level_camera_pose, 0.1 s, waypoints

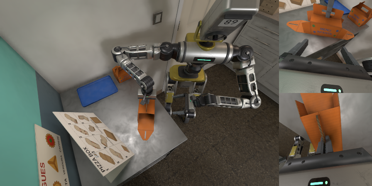R 21 744 424, 0 100 0, -100 0 9, 4. L 206 749 401, -85 50 15, 17 0 99, 110. Base. Camera 1696, -3 83 56, 100 4 0
R505686356500600500400500509004 L552687350415550515517500599110 B500500500

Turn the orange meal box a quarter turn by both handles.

R505679356500600500401500489005 L553689350415550514516500599110
